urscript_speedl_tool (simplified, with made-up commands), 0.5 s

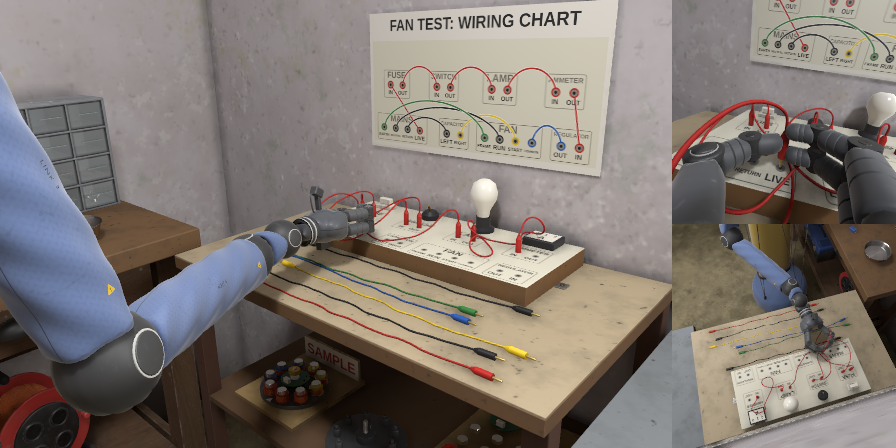R 35 410 1283, 60 8 80, 80 -8 -59, 2, tips 0 -13 159, 15 11 160, -15 12 161. Base. Camera 496, -1 32 95, 100 4 0

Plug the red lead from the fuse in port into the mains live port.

speedl(in_tool([-0.013, -0.002, 0.011, 0.00, 0.00, 0.00]), a=5)
rq_move(255)
set_thumb([0.000, 0.000, 0.000])
set_index([0.000, 0.000, 0.000])
set_middle([0.000, 0.000, 0.000])
set_base([0.000, 0.000, 0.000])
